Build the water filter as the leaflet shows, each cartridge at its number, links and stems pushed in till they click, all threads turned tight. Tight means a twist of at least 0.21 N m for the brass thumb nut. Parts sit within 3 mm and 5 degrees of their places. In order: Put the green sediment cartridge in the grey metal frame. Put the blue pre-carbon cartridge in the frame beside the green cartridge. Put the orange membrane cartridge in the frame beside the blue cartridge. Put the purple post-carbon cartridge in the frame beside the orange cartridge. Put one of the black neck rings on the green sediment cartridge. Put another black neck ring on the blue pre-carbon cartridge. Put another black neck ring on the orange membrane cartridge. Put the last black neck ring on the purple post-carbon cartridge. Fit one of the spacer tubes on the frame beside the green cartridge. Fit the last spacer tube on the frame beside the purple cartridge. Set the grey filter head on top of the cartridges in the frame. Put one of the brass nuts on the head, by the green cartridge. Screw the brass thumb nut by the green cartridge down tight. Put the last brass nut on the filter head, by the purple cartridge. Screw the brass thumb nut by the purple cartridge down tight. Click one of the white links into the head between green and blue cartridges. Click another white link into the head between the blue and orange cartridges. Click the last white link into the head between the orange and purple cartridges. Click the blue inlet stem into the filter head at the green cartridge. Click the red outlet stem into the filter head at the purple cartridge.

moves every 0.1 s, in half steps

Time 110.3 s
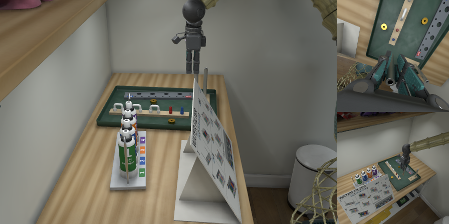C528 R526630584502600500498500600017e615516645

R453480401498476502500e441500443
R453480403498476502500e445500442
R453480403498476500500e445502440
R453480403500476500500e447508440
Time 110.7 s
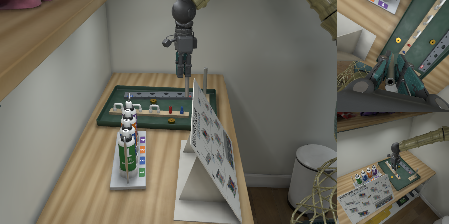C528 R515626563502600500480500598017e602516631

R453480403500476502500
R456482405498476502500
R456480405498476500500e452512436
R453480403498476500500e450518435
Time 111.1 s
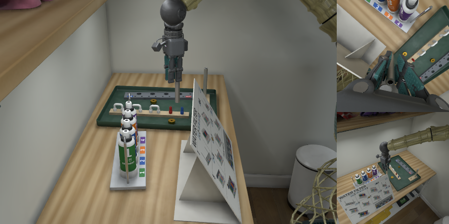C528 R506622542501600500462500593017e591518616

R453482403498476500500e453518432
R453480403500476502500e454520428
R455480403500476502500
R456480405500476502500
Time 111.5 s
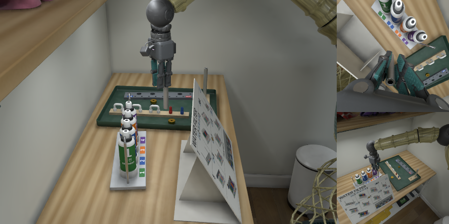C528 R495618521501600500446500584017e581523600

R454482405498476502500
R453480403498476500500e461532422
R456482405500476500500e463538420
R454482405500476502500e466538413
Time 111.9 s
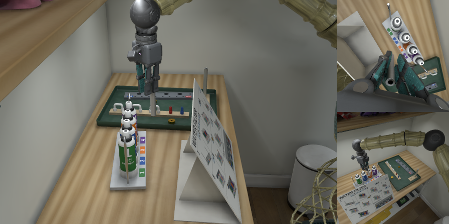C528 R487614504502600500433501575017e572530582

R453480403498476502500e471540408
R456480405498476502500e474540403
R456482405500478502500e477548397
R454482405500482502500e479556390
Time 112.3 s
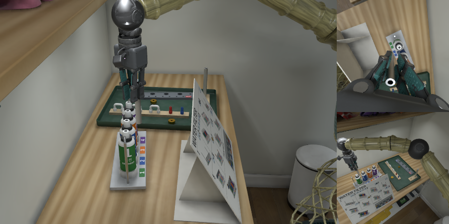C528 R475609480502600500420501560017e566539561

R454482405500484502500
R461486418500490502500
R470492435
R480502461
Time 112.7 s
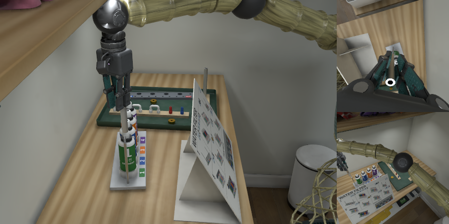C528 R468607465502600500417501555017e564553536

R490510482500500502500
R495508495
R500506498
hold
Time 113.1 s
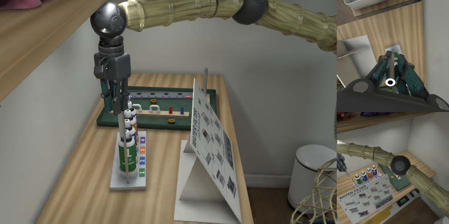C528 R467609463501600500417501555017e564557532

R500500500
hold
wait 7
R501500504
R502500510
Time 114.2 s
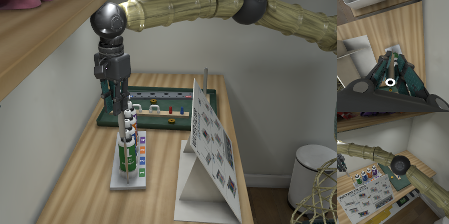C528 R467609463501600500417500555017e564557532

R502500512
R502502512
R502502512
R502502512
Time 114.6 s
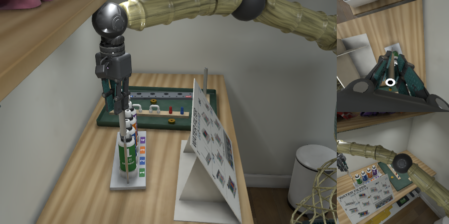C528 R467610465501600500417500555017e564554536

R502502510
R501506506
R500508502
R500506500
